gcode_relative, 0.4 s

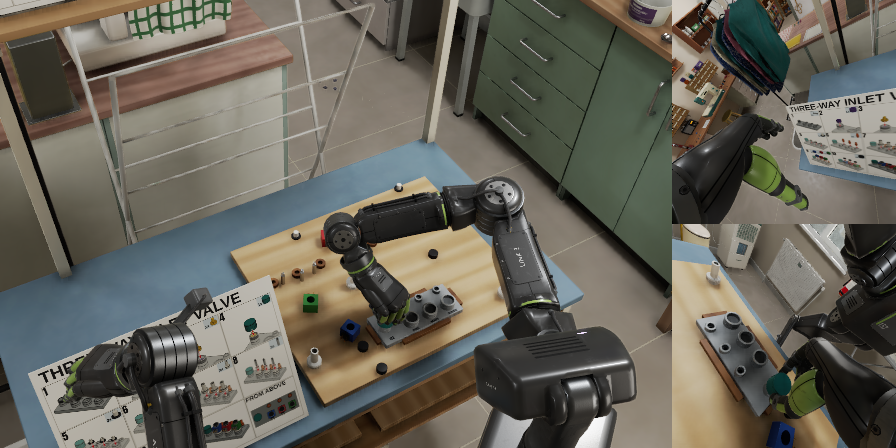R 349 -333 74, -4 0 -100, -98 18 4, 18, tips 15 21 124, 16 63 125, 7 44 64, -10 41 57, -22 41 52. L 567 164 371, 0 0 -100, -100 0 0, 96, tips 15 12 123, 21 -106 124, 4 -106 125, -13 -107 122, -28 -104 102. Base. Camera 112 527 1287, 26 -63 -73, -91 -42 3

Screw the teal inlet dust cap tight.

T1 G91 G1 X0.8 Y1.9 Z-0.4 A-0.4 B-0.3 C-39.2 S3.2
T1 M100 (middle) 0.0 1.0 -1.5
T1 M100 (ring) -0.4 2.0 -1.5
T2 G91 G1 X-0.3 Y0.0 Z0.1
